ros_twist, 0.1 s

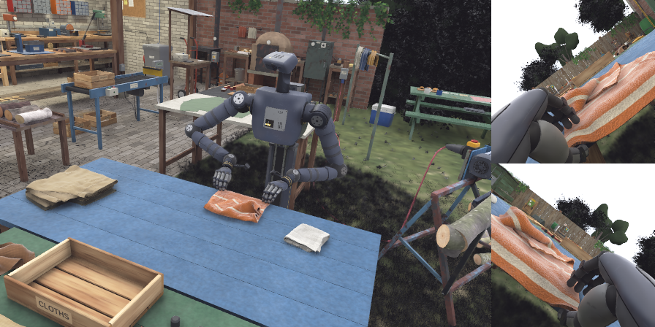R 454 -118 806, 65 17 -74, 72 19 67, 32, tips 15 21 125, 21 69 125, 4 68 125, -12 69 122, -28 69 109. L 450 113 807, 65 -15 -74, -72 16 -67, 32, tips 15 -21 125, 21 -68 125, 4 -68 125, -12 -69 122, -28 -76 110. Base. Camera 1919 585 1621, -86 -35 -38, -41 91 9

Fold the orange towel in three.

right_twist: {linear: {x: -0.008, y: 0.000, z: 0.014}, angular: {x: 0.00, y: 0.00, z: 0.00}}
right_gripper: {position: 0.024}
right_thumb: {thumb_x: 0.000, thumb_y: 0.014, thumb_z: 0.000}
right_index: {index_x: 0.000, index_y: -0.011, index_z: 0.000}
right_middle: {middle_x: 0.000, middle_y: -0.015, middle_z: 0.000}
right_ring: {ring_x: 0.000, ring_y: -0.021, ring_z: 0.000}
right_little: {little_x: 0.000, little_y: -0.016, little_z: 0.000}
left_twist: {linear: {x: -0.010, y: -0.002, z: 0.011}, angular: {x: 0.00, y: 0.00, z: 0.00}}
left_gripper: {position: 0.023}
left_thumb: {thumb_x: 0.009, thumb_y: -0.013, thumb_z: 0.000}
left_index: {index_x: 0.000, index_y: 0.015, index_z: 0.000}
left_middle: {middle_x: 0.000, middle_y: 0.015, middle_z: 0.000}
left_ring: {ring_x: 0.000, ring_y: 0.015, ring_z: 0.000}
left_little: {little_x: 0.000, little_y: 0.020, little_z: 0.000}
cmd_vel: {linear: {x: 0.000, y: 0.000}, angular: {z: 0.00}}
